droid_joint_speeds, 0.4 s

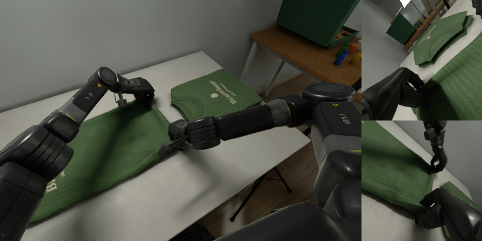R joints 70 50 -94 132 28 -76 81, 386 -133 23, -1 0 -100, 99 17 -1, 2, tips 16 42 122, 21 59 125, 4 58 124, -12 55 122, -27 56 109. L joints 72 -4 -66 28 -81 50 109, 644 -81 20, 18 -16 -97, -17 97 -19, 0, tips 16 -44 122, 21 -59 125, 4 -58 125, -13 -53 121, -27 -55 109. Torso joints 273. Base. Head -20 49. Camera 94 -29 556, 57 -23 -79, -34 -94 2

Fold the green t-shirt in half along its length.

[-0.01, 0.00, 0.00, -0.01, -0.01, 0.01, 0.00, 1.00, 0.000, 0.000, 0.000, 0.000, 0.000, 0.000, 0.000, 0.000, 0.000, 0.000, 0.000, 0.000, 0.000, 0.000, 0.000, 0.04, 0.02, -0.18, 0.00, 0.21, -0.04, -0.05, 0.65, -0.008, 0.108, 0.027, 0.001, -0.073, 0.013, -0.002, -0.060, 0.007, 0.000, -0.050, 0.001, -0.001, -0.050, 0.000, 0.003, 0.000, 0.000, 0.000, 0.00, 0.00]
